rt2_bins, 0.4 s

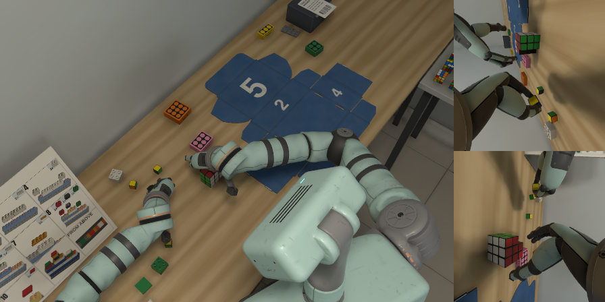R 559 -27 86, 35 -43 -83, 62 77 -13, 71, tips 13 -3 105, 20 81 105, 5 81 105. L 568 137 67, 65 28 -70, -41 91 -2, 7, tips 13 -24 104, 13 -50 105, 5 -37 53. Base. Camera -49 246 1185, 47 -26 -84, -49 -87 -1

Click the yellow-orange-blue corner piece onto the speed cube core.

0 128 127 128 151 166 205 31 128 128 128 128 128 128 128 128 128 128 128 128 128 128 128 255 128 128 128 128 128 128 128 128 128 128 128 128
